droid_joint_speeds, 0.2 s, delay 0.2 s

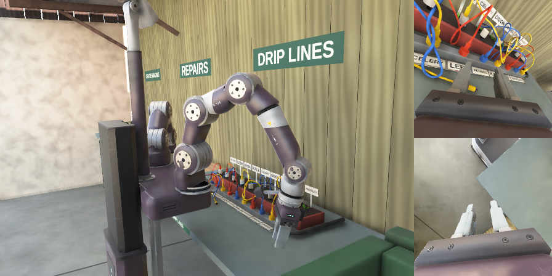R joints 60 15 39 98 -1 41 -29, 205 -448 181, -12 19 -97, 52 85 10, 32. L joints 55 42 92 40 -85 -78 -147, 403 297 77, 85 -48 -20, -36 -83 44, 47. Torso joints 800. Base. Camera -368 -1096 636, 46 87 -17, 88 -48 -4

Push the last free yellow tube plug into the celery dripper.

[0.00, 0.00, 0.00, 0.00, 0.00, 0.00, 0.00, 0.66, -0.08, 0.06, -0.23, -0.14, -0.57, 0.13, -0.01, 0.50, 0.000, 0.000, 0.000, 0.00]
